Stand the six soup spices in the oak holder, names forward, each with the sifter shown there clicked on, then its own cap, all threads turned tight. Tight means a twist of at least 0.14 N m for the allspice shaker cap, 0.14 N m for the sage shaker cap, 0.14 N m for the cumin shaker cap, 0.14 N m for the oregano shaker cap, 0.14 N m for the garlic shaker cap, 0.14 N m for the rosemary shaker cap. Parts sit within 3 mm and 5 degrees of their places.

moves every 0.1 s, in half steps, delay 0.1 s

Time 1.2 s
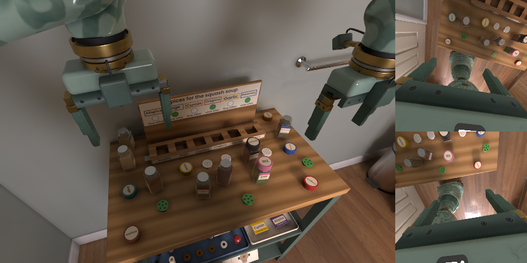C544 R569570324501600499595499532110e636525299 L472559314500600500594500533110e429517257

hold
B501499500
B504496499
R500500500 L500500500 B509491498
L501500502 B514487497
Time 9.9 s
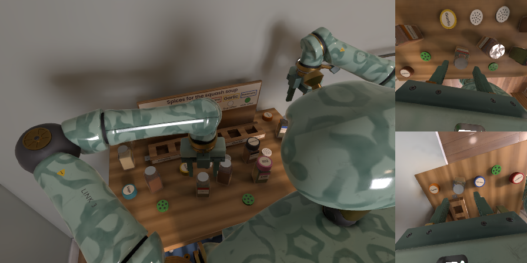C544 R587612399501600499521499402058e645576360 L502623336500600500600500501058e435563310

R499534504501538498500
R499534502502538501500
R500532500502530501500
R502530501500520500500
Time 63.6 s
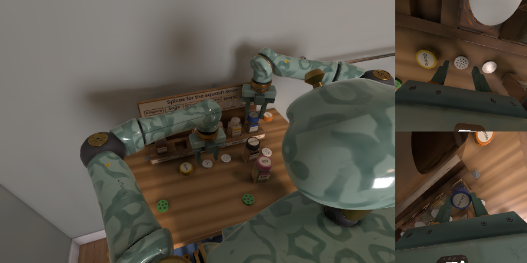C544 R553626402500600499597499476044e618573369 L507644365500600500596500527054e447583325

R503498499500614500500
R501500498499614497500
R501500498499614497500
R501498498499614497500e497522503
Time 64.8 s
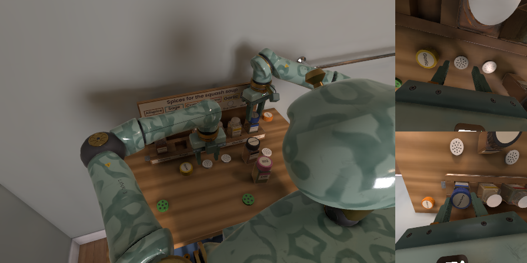C544 R554626402501600499410500456045e617583371 L507644365500600500596500527054e447583325

R500498500500570500500
R502500501500540500510
R502500501500518500508
hold
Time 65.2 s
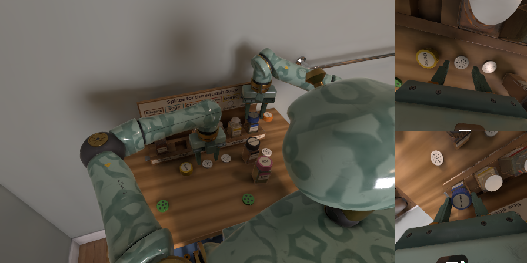C544 R554626402500600499400500505055e617587371 L507644365500600500596500527054e447583325

R499498497
R499498497500478500500
R501498498502436501500
R500498500502404501500
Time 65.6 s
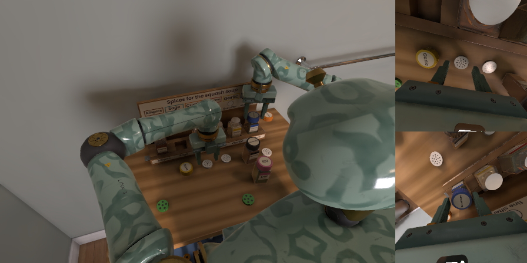C544 R554626402500600498400500503053e617587371 L507644365500600500596500527054e447583325

R501498498500390500500
R501498498500390500500
R501498498499390502500e503486499
R500498500499390502500
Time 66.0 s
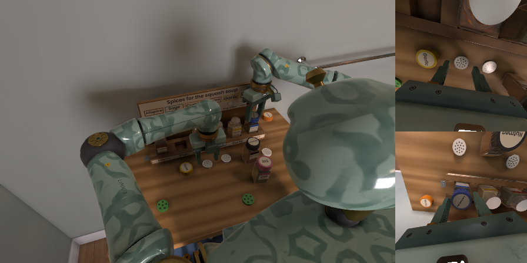C544 R554626402501600499424500435053e618582370 L507644365500600500596500527054e447583325

R500498500500390500500
R500498500502414501500
R501498498500456500500
hold
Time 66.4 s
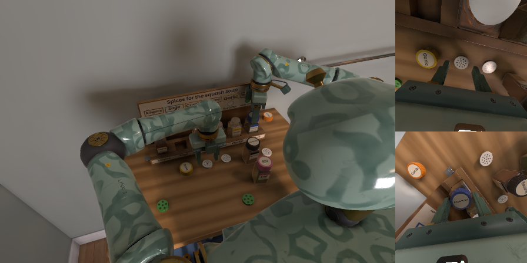C544 R553626402500600499488499401053e618579370 L507644365500600500596500527054e447583325

hold
hold
R501480496500500500500 L500512500502500501500e499516502
R503464492500496500500 L499524502
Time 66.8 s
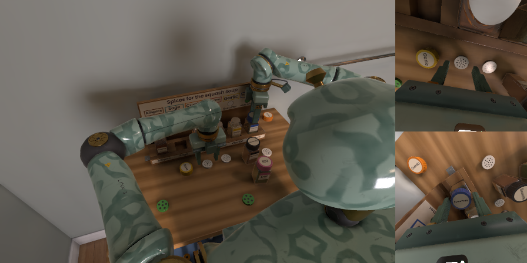C544 R554626402501600499493499400053e618578370 L507644365500600500596500527054e447583325

R511464474499482502500 L500526500502500501500
R520476454501470503500 L500520500
R525488441502464501500 L503516499
R526496439500464500500 L501510498
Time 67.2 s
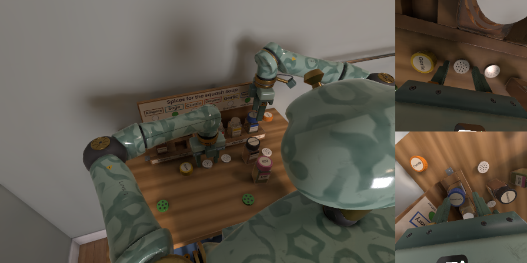C544 R556620397500600499505499400053e622575369 L507649365500600501596500527054e447588325

R526504439498464499500 L500506500
R526512439498464499500 L500502500500500500471
R523528447500462500500
R520542456500462500500
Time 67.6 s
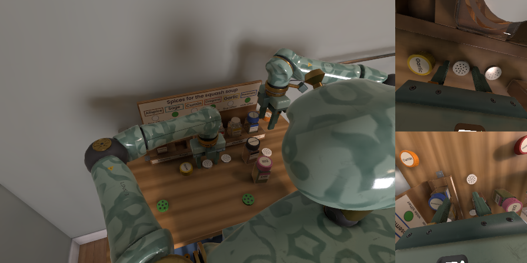C544 R561620385500600500530500405053e631575366 L507651365500600501596500527052e447589325

R514554467500464500500
R511558476500464500500
R506562483500464500500
R503562491500464500500 L501496498
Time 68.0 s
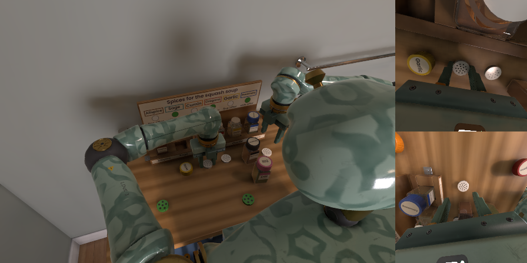C544 R565631378500600500555500416053e636580365 L507651365500600501596500527036e447589325

R502556494500472500500 L501478498
R501544498500482500500 L498454499
R501524498 L493424502
L484404503
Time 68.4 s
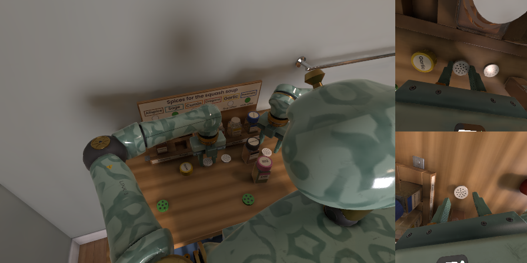C544 R565643377500600500571500429053e637586365 L507646365500600501596500527036e447586325

R501498498500500500500 L470398506
L453406513499500502500
L429426520
L413446524
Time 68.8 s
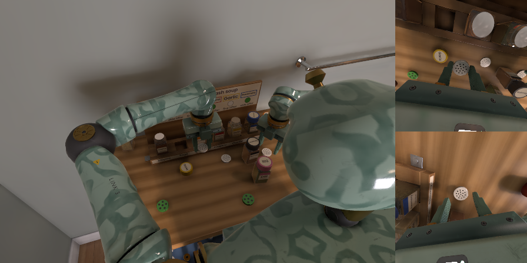C544 R565644376500600500572500430053e637586365 L501626367500600501596500527036e444573321

L401470529e464506470
Re500508500 L396488531
L396498531
L403502529
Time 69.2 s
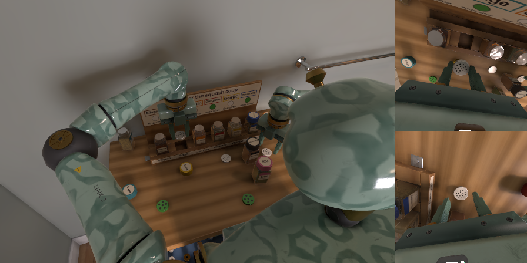C544 R565643376500600500571500430053e637586365 L481619372500600500596500527036e437572316

L427504521
L454508511
L479506505
L493502502
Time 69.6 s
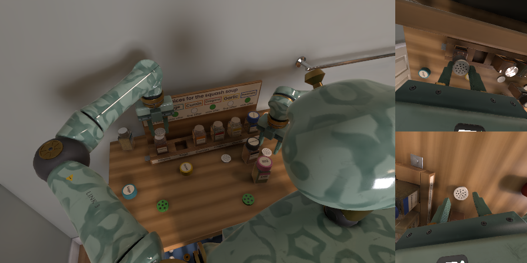C544 R565644376500600500571500430053e637587365 L465620377500600500596500527036e434575313

hold
hold
L502512501500498500500
L502524501
L502526501
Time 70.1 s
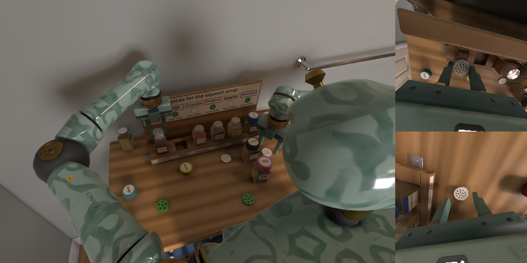C544 R565643377500600500571500430053e637587365 L464621377499600501596500528036e434576313

L500522500
L501520498
L501520498
L501522498
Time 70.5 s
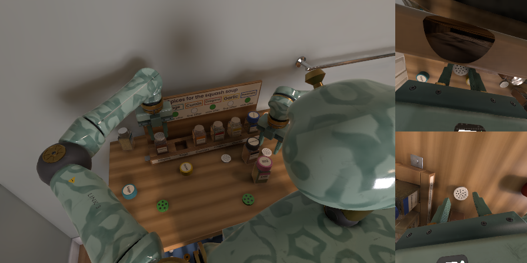C544 R565643376500600500571500430053e637587365 L464626378499600501596500528036e433579313

L501528498498500499500
hold
hold
L501514498
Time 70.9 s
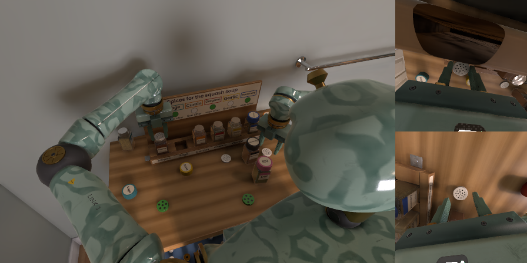C544 R565643376499600500571500430053e637587365 L464626378499600502596500528037e433579313

L501500498
L501490498
L501482498
L501482498
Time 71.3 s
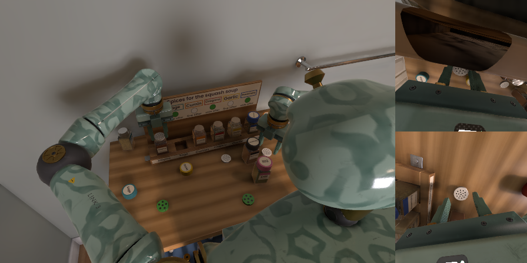C544 R565644377500600500571500430053e637587365 L464626378500600500596500528036e433579313

hold
hold
hold
R501500498 L501506498
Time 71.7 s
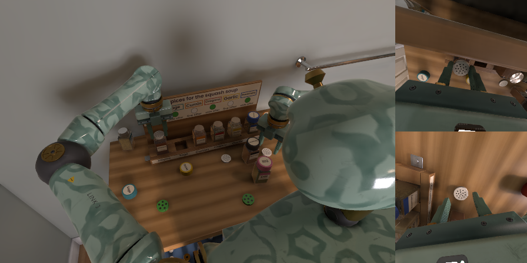C544 R565644377500600500571500430053e637587365 L464624378500600500596500528036e434578313

L501514498
L501512498
L500502500500500500514
L501498498
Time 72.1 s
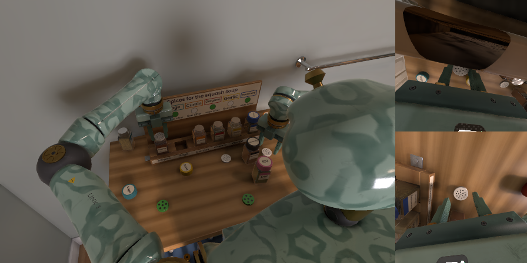C544 R565644377500600500571500430053e637587365 L464626378500600500596500528036e433579313

hold
hold
R500498500500498500500 L500496500
R500496500500486500500 L501482498
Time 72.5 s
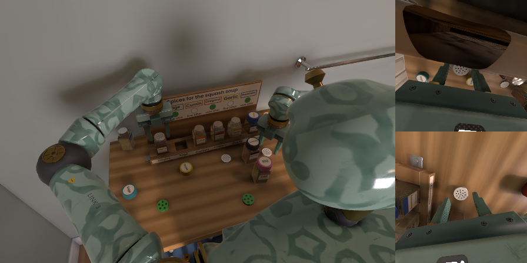C544 R565644377500600500571500430053e637587365 L464626378500600500596500528050e433579313

R501492498500474500500 L506468494500498500510
R501490498500470500500 L530468475500494500500
R503490499500468500500 L557478454500492500500
R504492501500468500500 L570490440500490500500
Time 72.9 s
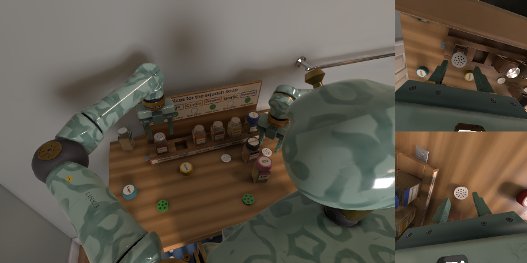C544 R565642377500600499583500444053e637586365 L468621374500600500595500531060e433575312

R504496501500470500500 L573502437498488499500
R502506501500480500500 L569526442498488499500
R503512499 L560548449498490499500
R501510498 L543570462499490497500
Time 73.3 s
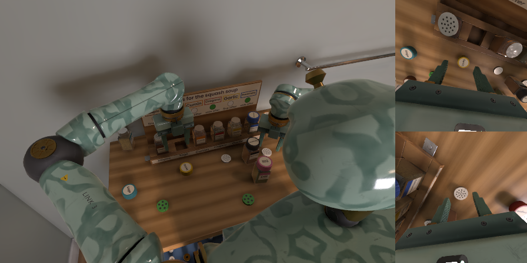C544 R566642377500600499591500459053e638584365 L483624363499600500592501538060e433572311

L527578478499490497500e499548510
L512568489498492499500
L504546495500496500500
L501522498
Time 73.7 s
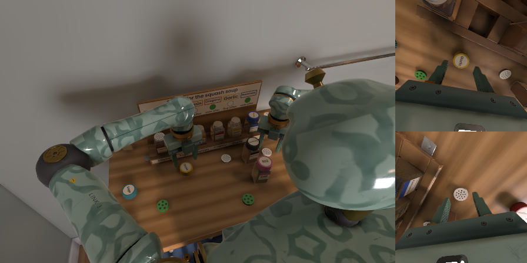C544 R566643377500600499591500459053e638585365 L487638359500600499590501544060e433579313

L501508498
hold
hold
R500512500501500498500
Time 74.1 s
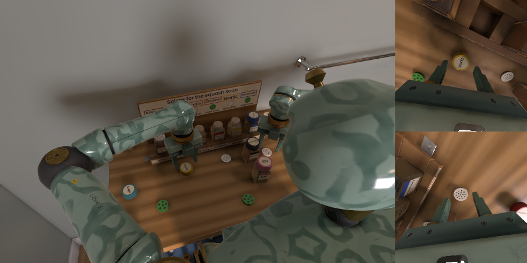C544 R566643377500600499591500459053e638585365 L488640359500600500590500544060e433581313

R498526499
R498530499
R500524500
R501516498
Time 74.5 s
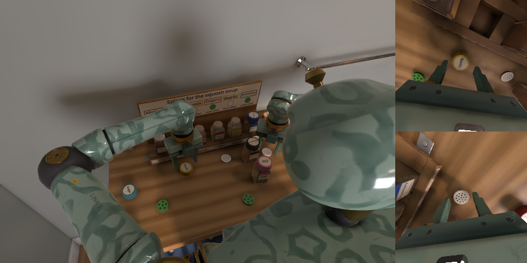C544 R565648377501600500591499459053e637587365 L488640359500600500590500544060e433581313

R501510498
hold
hold
R500500500500500500472
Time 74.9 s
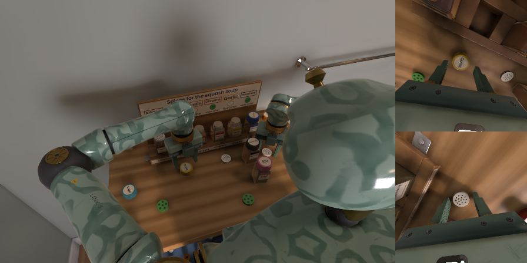C544 R565650377500600500591499459053e637588365 L488640359500600500590500544060e433581313

hold
hold
hold
R501496498
R501480498500496500500
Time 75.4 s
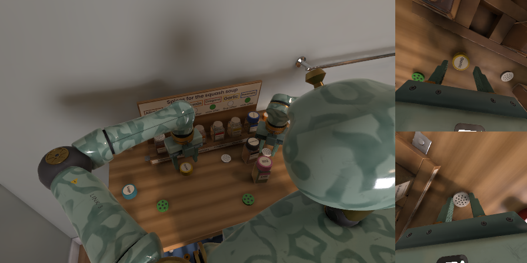C544 R565650377500600500591499459037e637588365 L488640359500600500590500544060e433581313

R500460500500492500500
R497434501500482500500
R492414504500472500500
R482406509500466500500
